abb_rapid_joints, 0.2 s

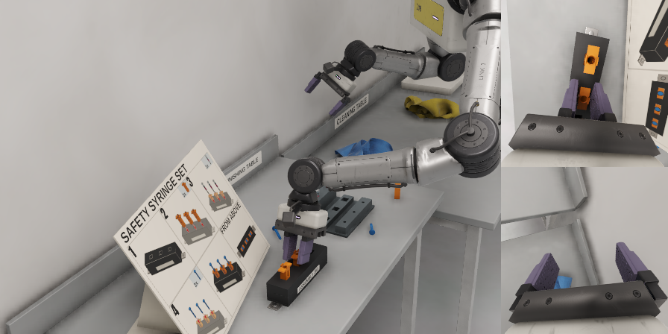R joints -28 17 -9 140 -3 -68 148, 314 -238 151, 67 0 -74, 58 -62 52, 94. L joints 24 49 -40 85 -148 75 79, 507 457 68, 21 29 -94, 79 -61 -1, 23. Torso joints 561. Base. Camera 682 1614 837, -7 -90 -43, -99 10 -5
T_ROB_R: MoveAbsJ [-28.4,17.2,-8.8,139.6,-2.6,-68.4,148.5], vmax, fine, tool0;
T_ROB_R: g_MoveTo 94.0;
T_ROB_L: MoveAbsJ [23.8,48.6,-40.3,85.4,-147.9,75.0,79.0], vmax, fine, tool0;
T_ROB_L: g_MoveTo 23.2;
Set_torso [560.9];
Set_base [0.0,0.0,0.0];

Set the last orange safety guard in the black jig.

T_ROB_R: MoveAbsJ [-28.4,17.2,-8.8,139.8,-2.6,-68.6,148.5], vmax, fine, tool0;
T_ROB_L: MoveAbsJ [24.5,51.3,-40.9,90.3,-146.0,77.6,80.0], vmax, fine, tool0;
T_ROB_L: g_MoveTo 31.2;
Set_torso [559.8];
